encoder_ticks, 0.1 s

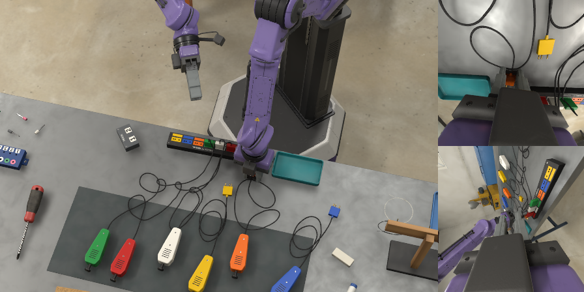R joints 74 14 89 103 26 34 -57, 447 225 155, 32 86 -40, -11 -38 -92, 20. L joints 137 15 -26 112 25 -28 0, 402 443 16, 0 0 -100, 62 -79 0, 24. Torso joints 769. Camera 908 1184 1755, -24 -43 -87, -86 51 -2
2886,2209,3062,3219,2346,2431,1395,20,3604,2217,1756,3320,2335,1727,2050,24,769

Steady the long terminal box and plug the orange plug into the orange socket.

2876,2195,3063,3191,2332,2419,1396,20,3667,2192,1761,3321,2331,1649,2056,0,769
